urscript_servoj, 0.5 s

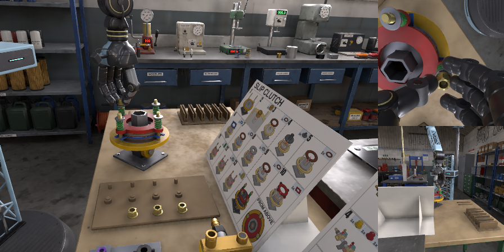R joints 14 32 37 124 -33 35 -119, 565 151 1031, -1 0 -100, -97 25 1, 14, tips 0 -16 174, 30 10 175, 0 21 179, -30 10 175. Torso joints 622. Base. Camera 991 -570 1308, -24 88 -41, 96 28 4
servoj([0.2519, 0.5590, 0.6462, 2.1594, -0.5831, 0.6049, -2.0721])
rq_move(232)
set_thumb([0.000, -0.016, 0.174])
set_index([0.030, 0.010, 0.175])
set_middle([0.000, 0.021, 0.179])
set_ring([-0.030, 0.010, 0.175])
set_torso([0.622])
set_base([0.000, 0.000, 0.0000])

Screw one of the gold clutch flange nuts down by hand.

servoj([0.0475, 0.4987, 0.3918, 2.1598, -0.3421, 0.5475, -1.2548])
rq_move(255)
set_thumb([0.000, -0.004, 0.170])
set_index([0.030, 0.008, 0.175])
set_middle([0.000, 0.004, 0.173])
set_ring([-0.030, 0.008, 0.174])
set_base([0.000, 0.000, -0.0001])
